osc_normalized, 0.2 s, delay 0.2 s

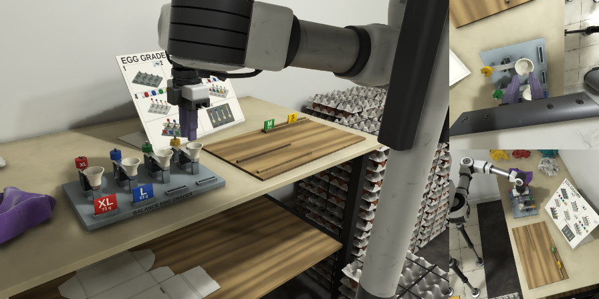R 602 272 128, 0 1 -100, -98 -22 0, 21. Base. Camera -153 518 423, 84 -38 -39, -41 -91 1

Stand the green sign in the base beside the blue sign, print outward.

[0.149, -0.246, -0.009, -0.005, 0.002, 0.008, 0.62, 0.000, 0.000, 0.000]
